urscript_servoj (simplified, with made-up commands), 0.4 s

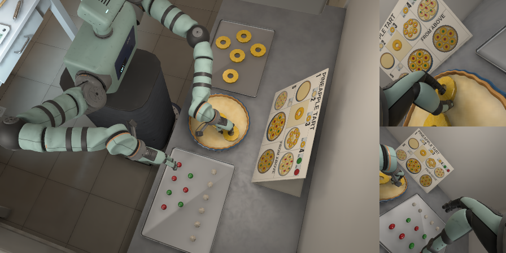R joints 50 135 -34 129 121 -49 45, 414 -377 269, 0 0 -100, 100 0 0, 81, tips 13 -10 103, 20 89 104, 5 90 105. L joints 98 5 -86 63 79 -94 126, 567 -124 33, 0 0 -100, -98 -20 0, 8, tips 13 -25 104, 13 -52 105, 6 -38 53. Torso joints 180. Base. Camera 694 -605 1293, -20 34 -92, 94 32 -9
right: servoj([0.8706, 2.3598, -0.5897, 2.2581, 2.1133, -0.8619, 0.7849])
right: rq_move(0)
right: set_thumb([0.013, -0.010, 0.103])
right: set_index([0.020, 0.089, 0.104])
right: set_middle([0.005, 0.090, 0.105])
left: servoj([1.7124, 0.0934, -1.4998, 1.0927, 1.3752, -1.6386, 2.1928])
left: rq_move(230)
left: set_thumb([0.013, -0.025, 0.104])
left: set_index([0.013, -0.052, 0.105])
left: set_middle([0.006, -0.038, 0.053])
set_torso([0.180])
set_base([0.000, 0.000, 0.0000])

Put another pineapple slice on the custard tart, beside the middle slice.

right: set_middle([0.006, 0.090, 0.105])
left: servoj([1.7112, 0.0897, -1.4998, 1.0855, 1.3734, -1.6352, 2.1888])
left: rq_move(222)
left: set_thumb([0.013, -0.023, 0.104])
left: set_index([0.013, -0.055, 0.106])
set_base([0.000, 0.000, -0.0001])
